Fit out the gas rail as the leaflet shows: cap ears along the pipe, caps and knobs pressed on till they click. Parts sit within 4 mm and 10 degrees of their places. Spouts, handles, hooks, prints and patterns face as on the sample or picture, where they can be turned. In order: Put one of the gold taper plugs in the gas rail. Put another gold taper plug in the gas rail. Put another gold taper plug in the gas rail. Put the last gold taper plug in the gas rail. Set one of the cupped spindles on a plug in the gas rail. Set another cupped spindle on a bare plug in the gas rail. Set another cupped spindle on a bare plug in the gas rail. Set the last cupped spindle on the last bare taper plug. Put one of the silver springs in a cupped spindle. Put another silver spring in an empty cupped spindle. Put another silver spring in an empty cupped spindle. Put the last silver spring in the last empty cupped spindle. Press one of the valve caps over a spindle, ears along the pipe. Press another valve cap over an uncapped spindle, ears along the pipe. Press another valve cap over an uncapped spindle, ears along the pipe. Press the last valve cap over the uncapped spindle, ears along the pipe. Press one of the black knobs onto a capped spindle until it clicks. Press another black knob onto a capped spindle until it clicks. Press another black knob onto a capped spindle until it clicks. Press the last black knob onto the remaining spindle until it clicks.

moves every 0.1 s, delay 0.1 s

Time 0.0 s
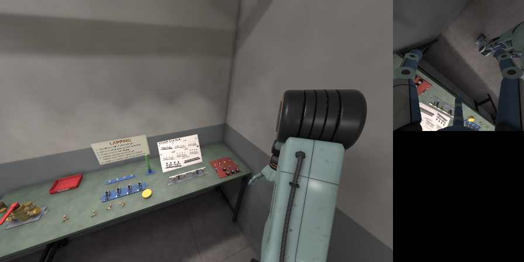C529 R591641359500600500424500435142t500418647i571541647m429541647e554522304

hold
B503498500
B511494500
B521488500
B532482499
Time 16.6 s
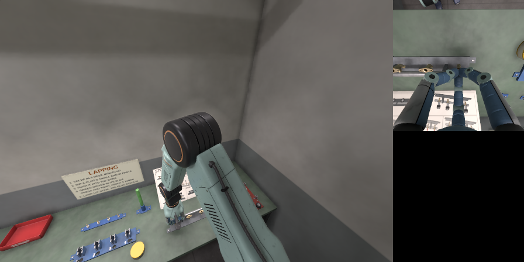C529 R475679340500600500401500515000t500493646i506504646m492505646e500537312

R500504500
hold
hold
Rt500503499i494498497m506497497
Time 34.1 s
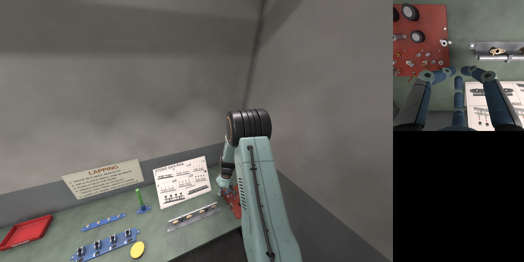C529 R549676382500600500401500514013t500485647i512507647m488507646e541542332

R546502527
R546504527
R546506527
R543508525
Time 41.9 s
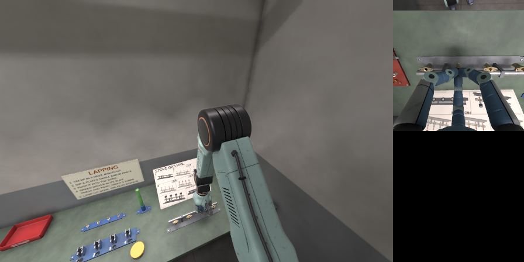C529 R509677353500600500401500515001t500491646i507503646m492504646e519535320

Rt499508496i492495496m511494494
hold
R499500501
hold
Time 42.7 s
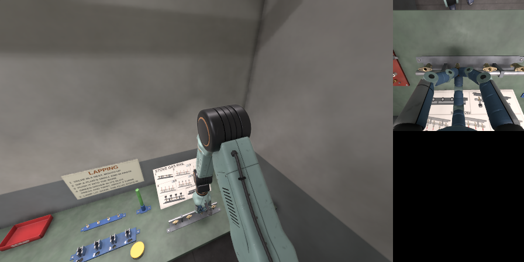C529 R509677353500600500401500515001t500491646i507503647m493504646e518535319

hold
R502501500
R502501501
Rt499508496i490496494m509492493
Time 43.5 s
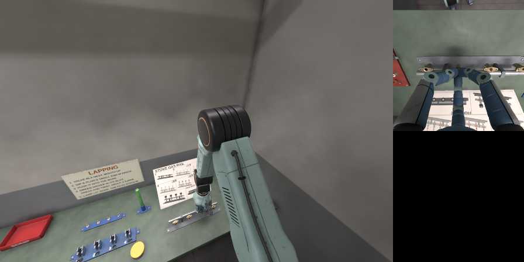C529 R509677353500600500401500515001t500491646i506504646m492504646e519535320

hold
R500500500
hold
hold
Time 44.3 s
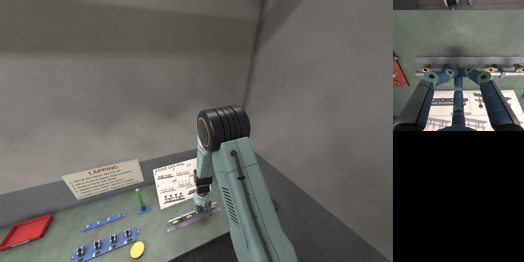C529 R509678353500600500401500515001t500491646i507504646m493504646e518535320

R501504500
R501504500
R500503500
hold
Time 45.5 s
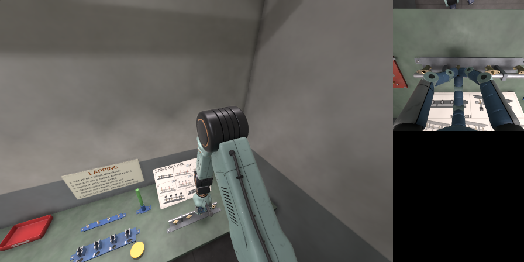C529 R510680353500600500401500514001t500491646i507504646m493504646e518536322

Rt500499500i501501500m499501500
Rt500497500i503502500m498502500
Rt500496500i504502500m497502499
hold
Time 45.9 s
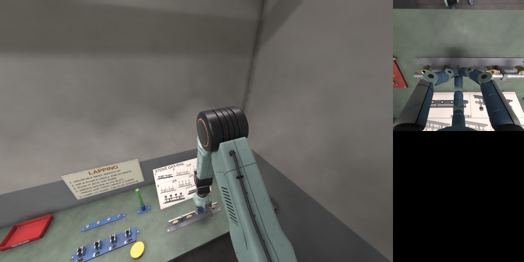C529 R510680353500600500401500514006t500489646i509505646m490506646e518536321

Ri502501500
Rt500499500
R500499500
R500494500
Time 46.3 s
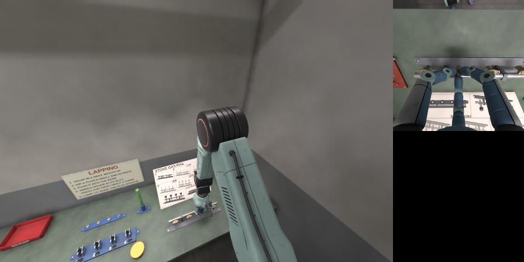C529 R510679353500600500401500514010t500487646i511506646m489507646e518536321

R500490501t500499500i501501500
R503492502m499500501
R508496505500499500500i501501500
R521497513500495500500
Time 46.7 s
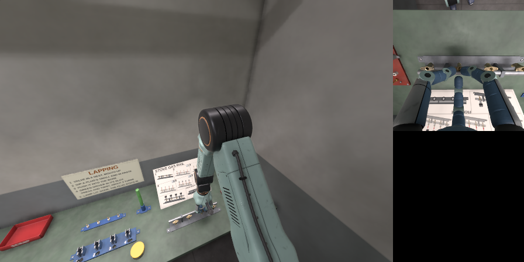C529 R511676354500600500401500514012t500486646i512507646m488507646e520534320

R534497522500491500500
R542498526500489500500
R544499527500488500500
R545500527500488499500
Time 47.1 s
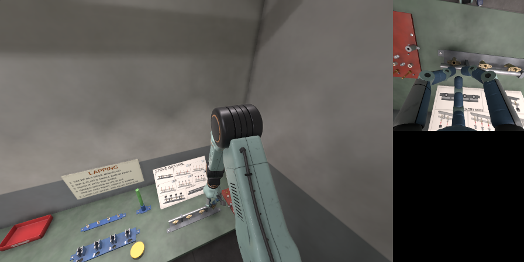C529 R528675365499600500400499498012t500486646i512507646m488507647e529536324

R545500527500488499500
R544501527501488499500
R544502527501488500500
R543503527500488500500
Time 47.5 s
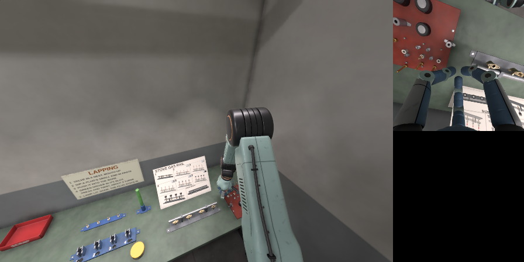C529 R547676377499600500402499480012t500486646i512507646m488507647e540540330

R542505526500489499500
R535508522501490499500
R527510517501492499500
R517511510500495499500
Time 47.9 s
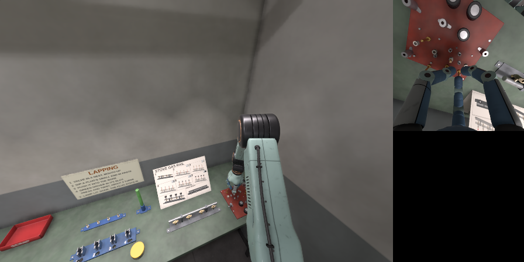C529 R563680387500600500407500465012t500486646i512507646m488507646e549547336

R507510504500497500500
R502506501
hold
hold
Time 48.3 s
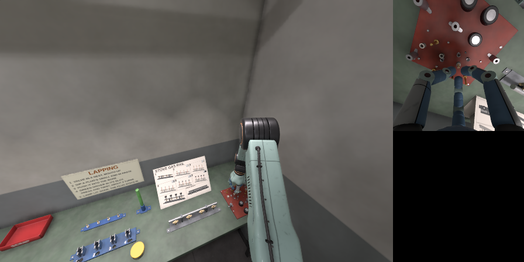C529 R564682388500600500407500463012t500486646i512507646m488507646e550550338

hold
R499504500
R499510500
R500514501
R500515501
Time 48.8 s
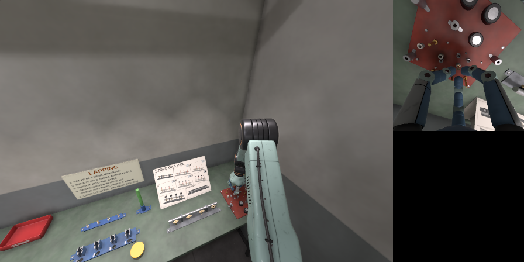C529 R564686388500600500407500463012t500486646i512507646m488507646e550552340

R500512500
R500508499
R500505499
hold
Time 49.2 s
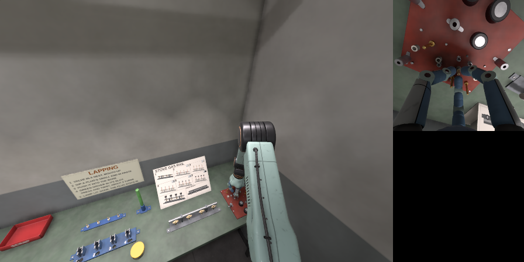C529 R564690388500600500407500463012t500486646i512507646m488507646e551555341

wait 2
Rt500504500i496498500m504498500
hold
R501500500t500505500m504498500
Rt500505500i496498500m505497500
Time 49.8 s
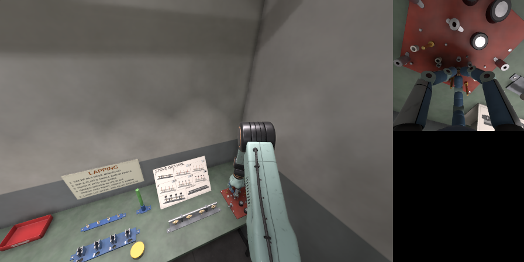C529 R564689388500600500407500463006t500489646i510505646m490506647e551555341

Ri496498500
Rt500501499i499499499m502499499
Rt500503498i495497497m506497496
Rt500507496i491495494m510494493
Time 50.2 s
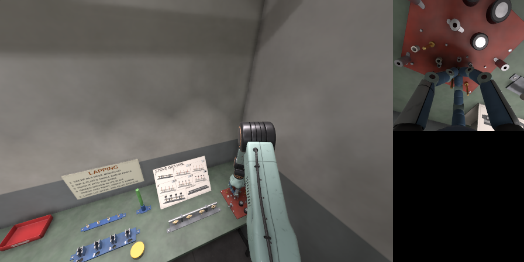C529 R564689388500600500407500463003t500491647i508505647m492505647e551555341

Rt500508495i489494493m511494492
Rm510494494
hold
Rm509495495
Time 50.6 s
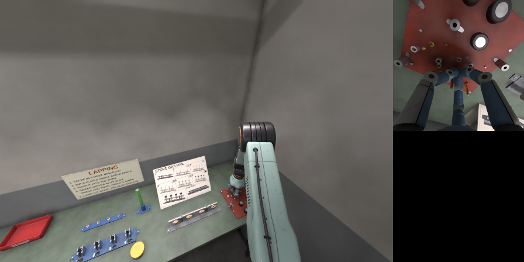C529 R564689388500600500407500463001t500492646i507505646m493504646e551555341

R500494500i491494494
R500484500
R500476500
R500475500
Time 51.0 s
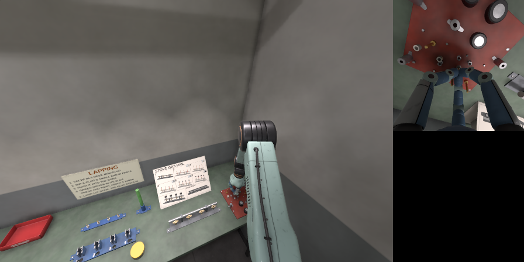C529 R564683388500600500407500463001t500492646i507505646m493504646e550551339

R498475499500502500500
R495473497500506500500
R486473490500510500500
R473473481500513500500
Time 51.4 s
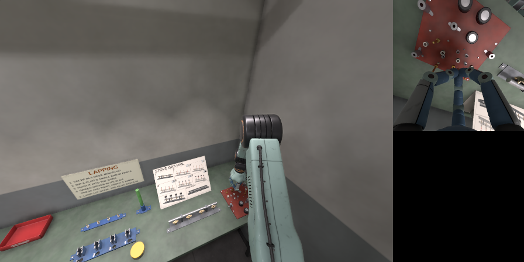C529 R561672386500600501404500471001t500492646i507505646m493504646e547542332

R462479474500515500500
R457487470500515500500
R455494469499516500500
R455498469499516500500t500507497i491493494
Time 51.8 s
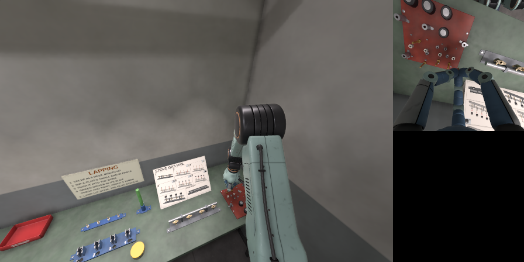C529 R546666375501600501400501490001t500492646i507505646m493504646e538532322

R458500471499514501500
R464502475500512501500
R474504482500510501500
R484505489499506500500
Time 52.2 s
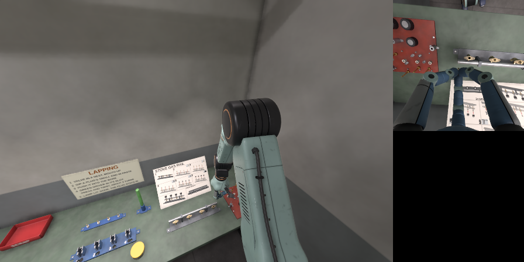C529 R528666362501600501401500513001t500491646i508504646m493504646e530529316

R492505495499503500500
hold
R500501500500500501500
hold
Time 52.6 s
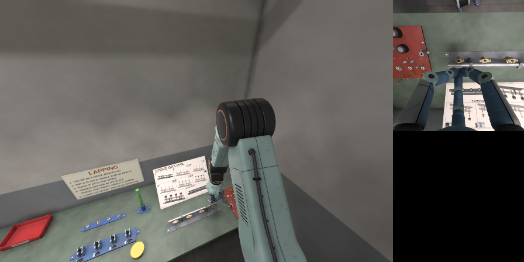C529 R526667361501600500401501515001t500491646i508504646m493504646e529530317

hold
hold
R500501500
R501503499
R502504498
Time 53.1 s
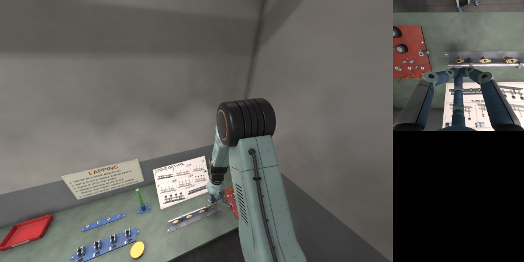C529 R526668361500600500401500515001t500491646i508504646m493504646e529530317

R501505499
R500505500
R500505500
R500505500
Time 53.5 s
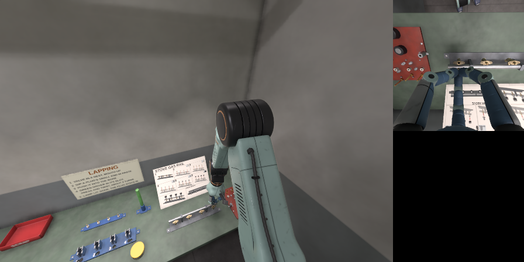C529 R527670361500600500401500515001t500491646i508504646m493504646e529531319

R500505500
R500505500
R500505500t500508496i491493494m509496495
R500505500
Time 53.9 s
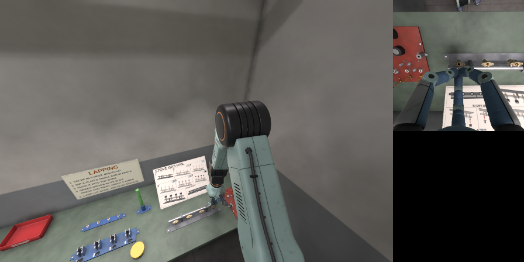C529 R527673361500600500401500515001t500491646i508504646m493504646e529533320

R500505500
R500505500
R500505500
R500505500
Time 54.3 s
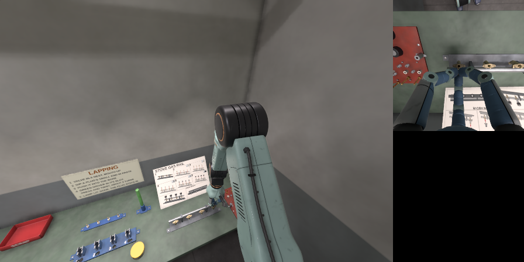C529 R527674361500600500401500515001t500491646i508503646m493504646e528534322

R500505500
R500505500
R500504500
R500504500
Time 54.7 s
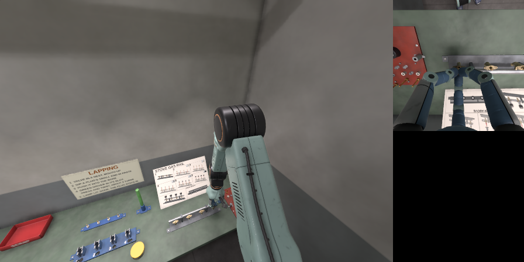C529 R527677361500600500401500515001t500491646i508503646m493504646e528535324

R500504500
R500504500m508495495
R500504500
R500503500
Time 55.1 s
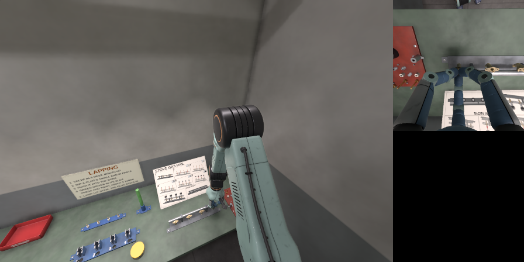C529 R527678361500600500401500515001t500491646i508503646m493504646e528536325

R500503500
R500503500
R500502500
Ri492495495m505496497
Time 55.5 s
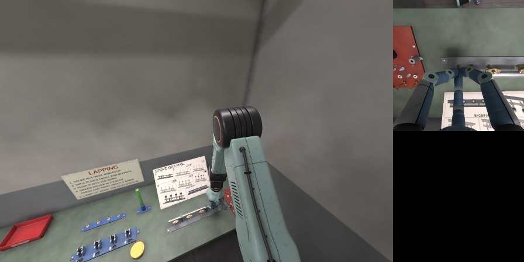C529 R527680361500600500401500515000t500491646i508503646m494504646e528537326

Rt501506497i494496496m503497498
Rt501506497
Rt500503498i497497498m502498499
Rt500501500i500499500m501500500
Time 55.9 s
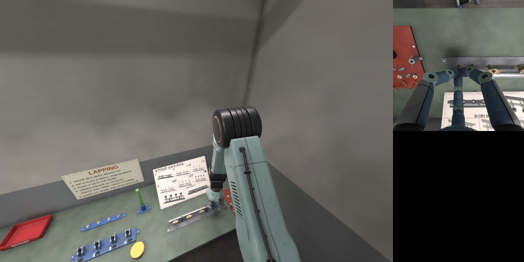C529 R527680361500600500401500515001t500491646i508504646m493504646e528537326

Rt500498500i502501500m499501500
Rt500496500i503502500m497502500
hold
Rt500497500i502501500
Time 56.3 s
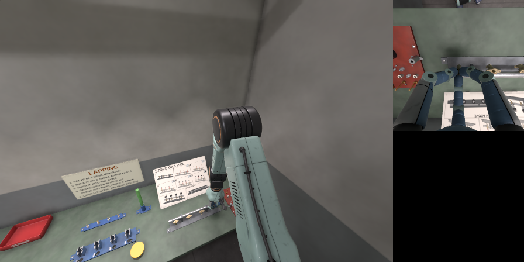C529 R527680361500600500401500515007t500488646i511506646m490505646e528537326

hold
Rm498501500
R500497500t500499500i501501500
R500492500
R501490500m499501500
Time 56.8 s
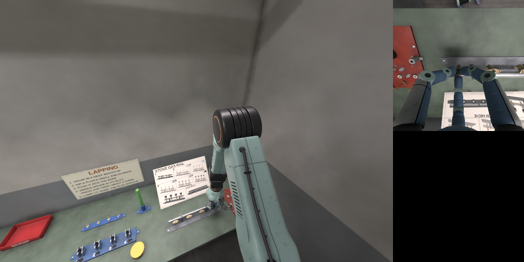C529 R527678361500600500401500515012t500486646i512507646m488507646e528536325

R502493502
R508497510
R520497523
R529497533
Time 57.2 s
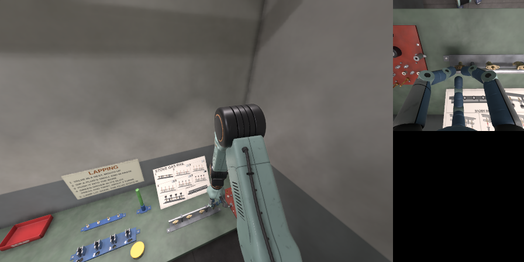C529 R530676364500600500401500515012t500486646i512507646m488507646e531536325

R533498537
R533501537
R532502537
R529504533500499499500
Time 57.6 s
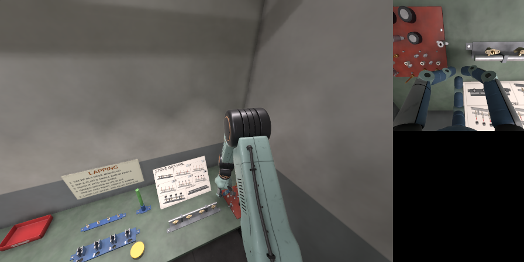C529 R543676380500600500401500515012t500486646i512507646m488507646e539542332

R524506527
R517508520
R509510510501500500500
R504508504
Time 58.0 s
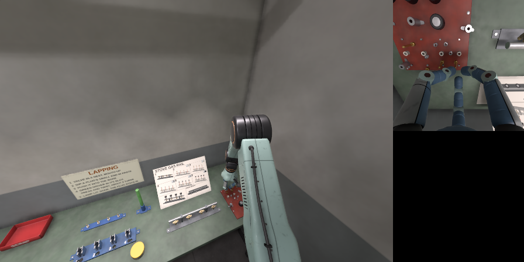C529 R553679391500600500401500514012t500486646i512507646m488507646e543548337

hold
R499501500
hold
hold
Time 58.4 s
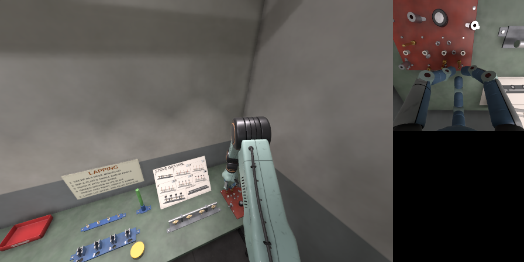C529 R553680391500600500401500514012t500486646i512507646m488507646e544549338

R500505499
R500510499
R500515500
R500516500
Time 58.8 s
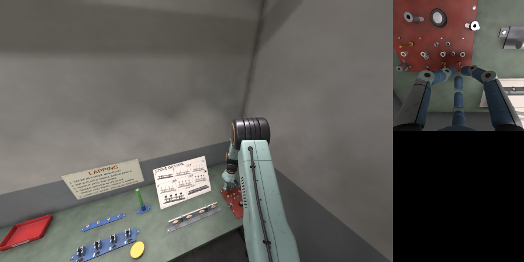C529 R553684391500600500401500514012t500486646i512507646m488507646e544552340

R500513500
R500508500
R500504500
hold
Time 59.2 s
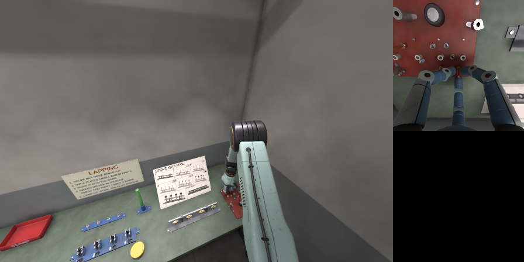C529 R553688391500600500401500514012t500486646i512507646m488507646e544554342

hold
R500500500t500504500i497498500m503498500
hold
Rt500504500i497498500m504498500
Rt500504500i496498500m504498500
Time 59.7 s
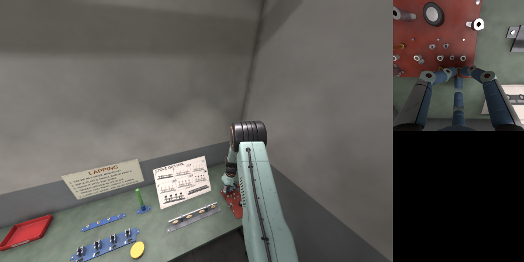C529 R553688391500600500401500514006t500489646i510505646m490506646e544554342

Rt500504500m504498500
Rt500504500i496498500m504498500
Rt500501499i498499498m502498498
Rt500504497i494496496m506496496
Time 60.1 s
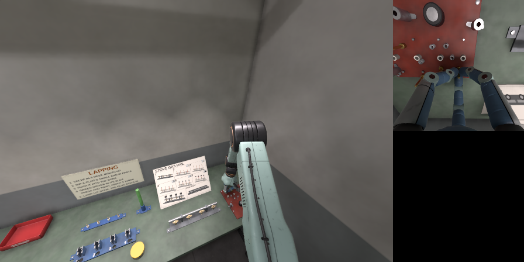C529 R553688391500600500401500514002t500492647i508505647m492505647e544554342

Rt500506496i492495494m508495494
Ri492496496
R500499500m507496496
R500491500
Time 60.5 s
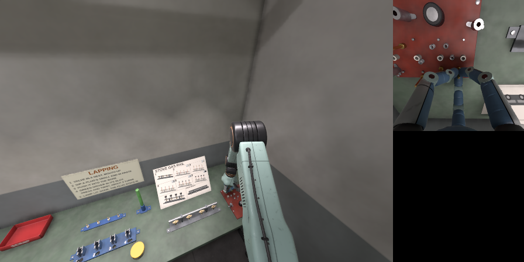C529 R553688391500600500401500514001t500492646i508504646m493504646e544554341

R498482499
R491471494
R482464489
R471467482
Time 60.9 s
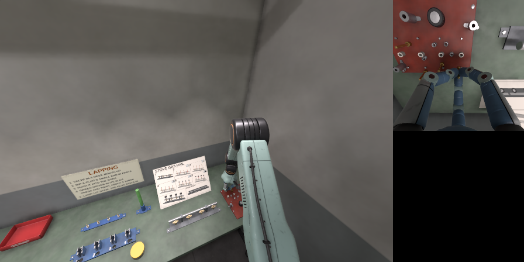C529 R550679389500600500401500514001t500492646i508504646m493504646e541545335

R463476477
R459484474
R457489472
R457493472
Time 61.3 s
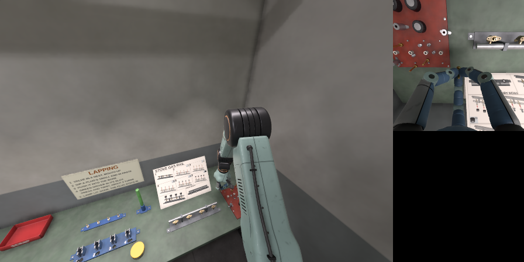C529 R532669377501600501401501514001t500492646i508504646m493504646e532536325

R456495472
R457496472
R457497472
R457499472
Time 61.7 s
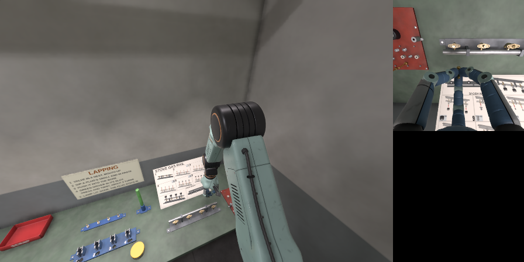C529 R515667366501600501401501514001t500492646i508504646m493504646e523531317

R456499472
R456499472
R456500472
R457501473
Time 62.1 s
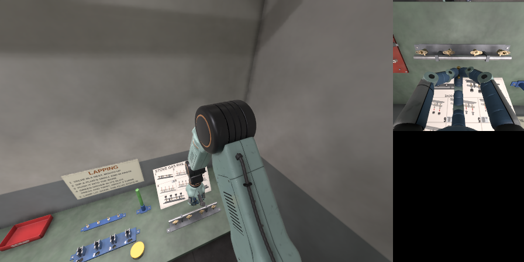C529 R494666352501600501401501514001t500492646i508504646m493504646e514530311

R459501474
R464502477
R471503481499501501500
R481504488
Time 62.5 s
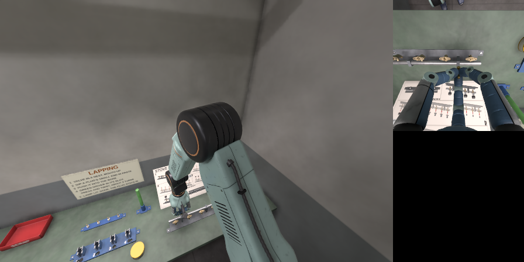C529 R479667342501600501401501514001t500492646i508504646m493504646e507530306

R490505494
R496503497
R499501499
hold
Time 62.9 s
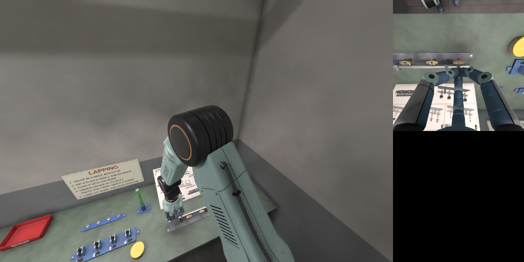C529 R475669340500600500401500515001t500492646i508504646m493504646e505531306

hold
R500501500
R500503500
R500505500i493495495m507497496
R500506500
